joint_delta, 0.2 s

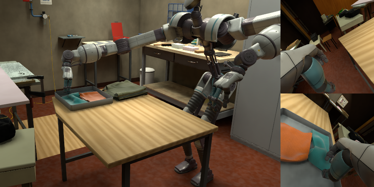R joints 92 38 -57 40 102 -68 -82, 927 -419 784, 12 -1 -99, 38 93 4, 33, tips 22 32 153, 30 84 154, 6 86 154. L joints 60 111 -56 120 63 -24 45, 542 606 935, 9 1 -100, -99 -10 -9, 80, tips 21 -8 153, 30 -108 155, 5 -108 155. Torso joints 420. Base. Camera 1519 1388 1372, -53 -79 -31, -83 55 3

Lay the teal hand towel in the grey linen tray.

R493497502497497508493503t500498501i500502501m500501500 L500500500500500500499501t500500500i500500500m500500500 B500500500
